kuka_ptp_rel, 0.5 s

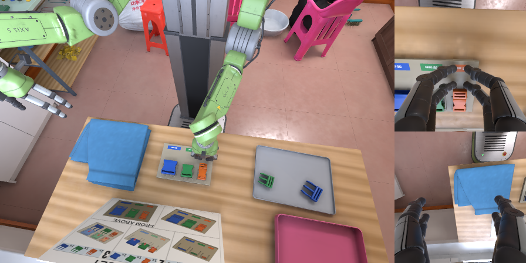R joints 32 -27 82 59 117 151 -5, 399 -396 258, 0 0 -100, 0 100 0, 126, tips 18 -74 147, 18 74 147, -18 74 147, -18 -74 147. L joints -12 -27 44 70 33 -105 -41, 383 132 29, 0 1 -100, -6 100 1, 12, tips 18 14 147, 18 -14 147, -18 -15 146, -18 14 147. Torso joints 830. Base. Camera 603 161 733, -41 -10 -91, -21 98 -2

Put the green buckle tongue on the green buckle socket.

R: PTP_REL {A1 0.03, A2 -0.09, A3 0.04, A4 0.07, A5 0.01, A6 0.00, A7 -0.03}
L: PTP_REL {A1 0.38, A2 -1.46, A3 2.04, A4 1.28, A5 1.24, A6 -2.59, A7 1.35}
L: GRIP(12.6)
